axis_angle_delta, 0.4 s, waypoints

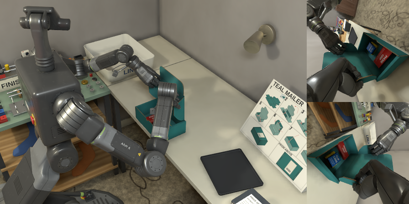R 521 -98 926, 61 -8 -79, -1 99 -11, 0, tips 15 31 122, 20 43 123, 3 44 124, -12 64 120, -27 73 109. L 516 100 926, 60 10 -79, -2 99 11, 0, tips 15 -32 123, 20 -44 123, 3 -45 124, -12 -60 120, -28 -49 110. Base. Camera -191 -1135 1894, 39 69 -60, 86 -51 -2

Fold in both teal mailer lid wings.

right position: -1.1 0.4 -0.7; rotation: -0.06 -1.00 -0.01 6.0; thumb: 0.4 2.8 -1.1; index: -0.2 -1.5 -0.7; middle: 0.2 -0.7 -0.4; ring: 0.0 -0.2 0.0; little: 0.0 -0.2 0.0
left position: -1.1 -0.5 -0.7; rotation: 0.04 -1.00 0.05 6.3; thumb: 0.3 -2.2 -0.8; index: -0.1 1.1 -0.4; middle: 0.2 0.6 -0.3; ring: 0.0 0.0 0.0; little: 0.0 0.0 0.0
base: 0.0 0.0 0.0
